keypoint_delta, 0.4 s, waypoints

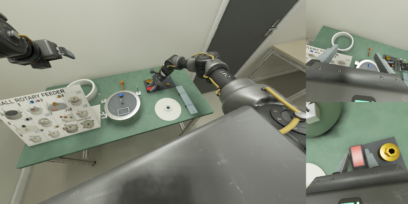R -20 644 572, -60 79 -15, -24 0 97, 47. L -386 240 365, -26 67 69, 94 0 35, 110. Base. Camera 1473, 0 83 56, 100 0 0

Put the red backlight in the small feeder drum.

R500498500489501546511501456 L500500500
